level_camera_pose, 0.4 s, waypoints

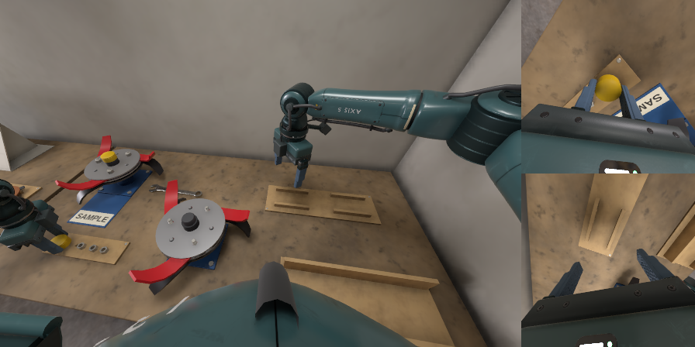R 80 363 395, 0 100 0, 44 0 -90, 98. L -575 495 243, -1 100 0, -43 0 90, 42. Base. Camera 528, 0 69 73, 100 0 0
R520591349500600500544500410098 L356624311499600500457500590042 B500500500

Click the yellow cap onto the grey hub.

L381599312500600500456500590036
